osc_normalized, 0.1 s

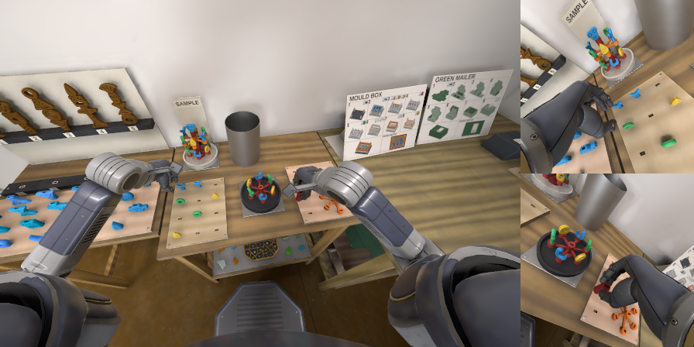R 399 -150 116, 0 0 -100, 99 12 0, 12, tips 15 33 124, 25 59 126, 7 61 125, -10 41 57, -22 41 52. L 457 277 111, 0 0 -100, -99 -13 0, 25, tips 15 -27 124, 24 -67 125, 6 -67 125, -10 -40 66, -22 -40 59. Base. Head -3 52. Camera 108 -4 594, 62 -3 -79, -5 -100 0

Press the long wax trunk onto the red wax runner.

[0.056, 0.111, 0.070, 0.000, 0.000, 0.000, 1.00, 0.007, 0.001, 0.005, -0.004, -0.006, 0.000, 0.001, -0.012, -0.002, 0.000, 0.000, 0.000, -0.002, 0.006, -0.011, 0.000, 0.000, 0.000, 0.000, 0.000, 0.000, 0.47, 0.000, 0.000, 0.000, 0.000, 0.000, 0.000, 0.000, 0.000, 0.000, 0.000, 0.000, 0.000, 0.000, 0.000, 0.000, 0.000, 0.000, 0.000, 0.000, 0.000]
